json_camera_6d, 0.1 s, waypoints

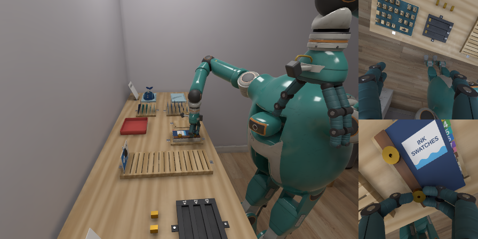R 83 93 1127, 1 91 41, 38 -38 84, 16, tips 0 -17 128, 12 16 130, -12 15 130. L 266 7 418, -1 92 40, -34 -38 86, 126, tips 0 75 145, 12 -74 147, -12 -74 147. Base. Camera 580, 0 -92 -40
{"right": {"position": [0.083, 0.093, 1.127], "rotation": [-0.923, -0.148, 0.355, 0.384, -0.379, 0.842], "gripper": 0.016, "thumb": [0.000, -0.017, 0.128], "index": [0.012, 0.016, 0.130], "middle": [-0.012, 0.015, 0.130]}, "left": {"position": [0.266, 0.007, 0.418], "rotation": [-0.941, 0.130, -0.313, -0.338, -0.376, 0.863], "gripper": 0.126, "thumb": [0.000, 0.075, 0.145], "index": [0.012, -0.074, 0.147], "middle": [-0.012, -0.074, 0.147]}, "base": [0.000, 0.000, 0.000]}

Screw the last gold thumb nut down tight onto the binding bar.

{"right": {"position": [0.083, 0.094, 1.128], "rotation": [-0.251, -0.385, 0.888, 0.968, -0.107, 0.227], "gripper": 0.002, "thumb": [0.000, -0.012, 0.126], "index": [0.012, 0.011, 0.128], "middle": [-0.012, 0.010, 0.128]}, "left": {"position": [0.266, 0.007, 0.419], "rotation": [-0.941, 0.131, -0.312, -0.338, -0.376, 0.863], "gripper": 0.126, "thumb": [0.000, 0.075, 0.145], "index": [0.012, -0.074, 0.147], "middle": [-0.012, -0.074, 0.147]}, "base": [0.000, 0.000, 0.000]}
